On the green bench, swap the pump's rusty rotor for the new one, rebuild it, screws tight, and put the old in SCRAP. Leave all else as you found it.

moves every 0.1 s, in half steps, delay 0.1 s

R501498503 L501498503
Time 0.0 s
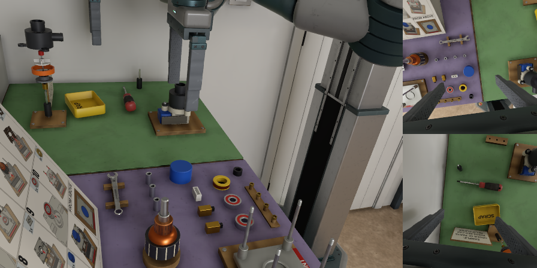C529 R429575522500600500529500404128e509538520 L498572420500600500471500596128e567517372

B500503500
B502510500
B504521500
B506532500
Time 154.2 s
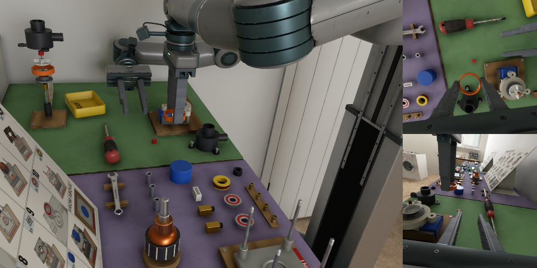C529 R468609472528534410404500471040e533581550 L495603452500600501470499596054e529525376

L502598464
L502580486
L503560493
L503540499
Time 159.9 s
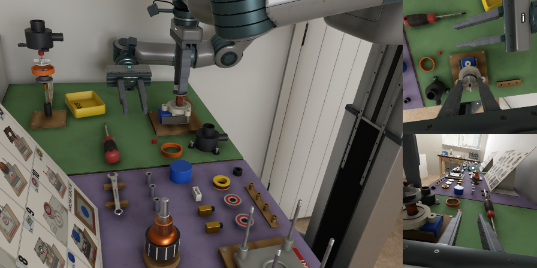C529 R468609472528534410404500471040e533581550 L497593486500600500470500596037e522523405

L442470443e496470468
L423484424e499476461
L413500418
L417518420
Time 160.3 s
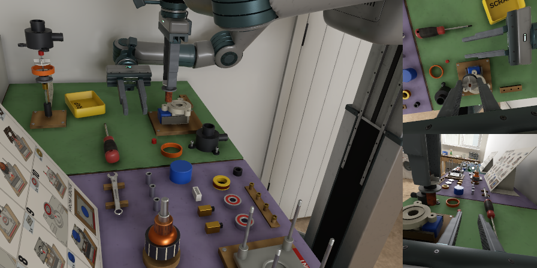C529 R468609472528534410404500471040e533581550 L487589478500600500470500596037e521518401

L424546427
L432572435
L445586444
L459584457
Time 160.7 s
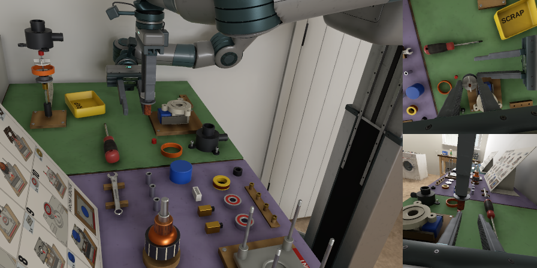C529 R468609472528534410404500471040e533581550 L475597467501600500470500596037e522520397

L477566473
L489546485
L499530493
L502520496
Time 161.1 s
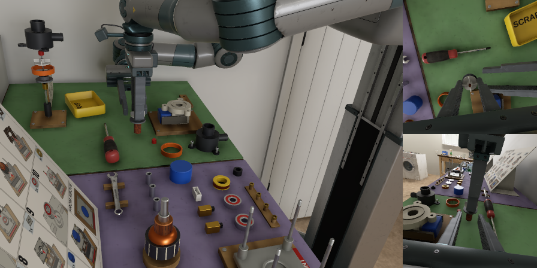C529 R467609472528534410404500471040e533581551 L470607463500600500470500596037e524526397

L501512498
hold
L503500499
hold
